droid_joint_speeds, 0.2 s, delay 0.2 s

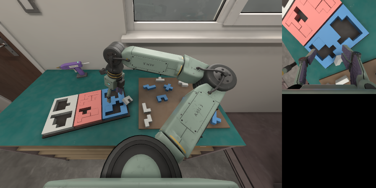R joints 50 101 -73 127 -66 84 18, 566 150 104, -3 22 -98, 87 -47 -13, 76. Torso joints 592. Base. Head 0 50. Camera 233 0 517, 64 0 -77, 0 -100 0

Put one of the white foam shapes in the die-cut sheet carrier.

[0.53, -0.54, -0.01, -0.13, 0.17, -0.02, -0.51, 0.36, 0.000, 0.000, 0.000, 0.00, 0.00, 0.00]
